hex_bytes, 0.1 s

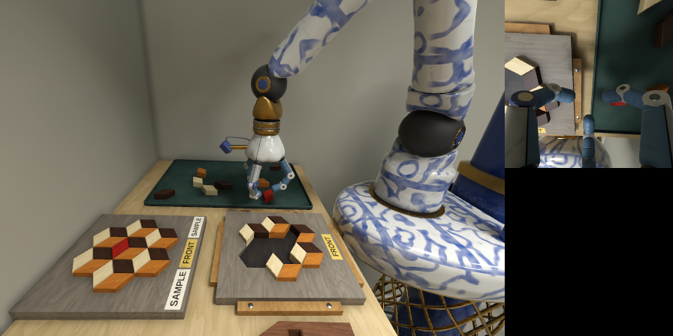R 40 281 491, 2 100 -2, 43 1 90, 43, tips 0 -30 133, 26 15 133, -25 14 132. Base. Camera 338, 2 41 91, 100 -5 0

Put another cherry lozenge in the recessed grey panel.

89D9328177F480E80EB32800800800800800800800800800800800800
